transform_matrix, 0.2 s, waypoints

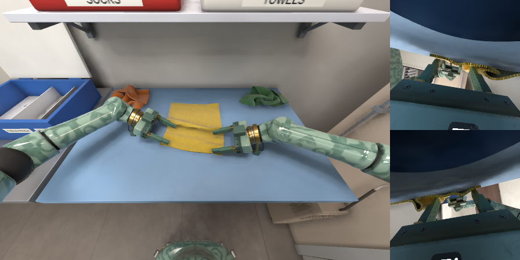R 494 -79 819, 11 89 -44, -99 12 -1, 75. L 531 101 821, -19 -88 -43, 98 -22 1, 72. Base. Head 0 50. Camera 206 0 1229, 64 0 -77, 0 -100 0
right matrix: -0.045 -0.993 0.109 0.494 -0.435 0.118 0.893 -0.079 -0.899 -0.007 -0.437 0.819; gripper: 0.075
left matrix: 0.100 0.976 -0.195 0.531 0.416 -0.219 -0.883 0.101 -0.904 0.007 -0.427 0.821; gripper: 0.072
base: 0.000 0.000 0.000
head: -0.001 0.873

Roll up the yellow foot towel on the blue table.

right matrix: -0.044 -0.992 0.115 0.494 -0.435 0.123 0.892 -0.080 -0.900 -0.011 -0.437 0.818; gripper: 0.072
left matrix: 0.095 0.979 -0.181 0.531 0.417 -0.205 -0.885 0.101 -0.904 0.009 -0.428 0.821
head: -0.001 0.863
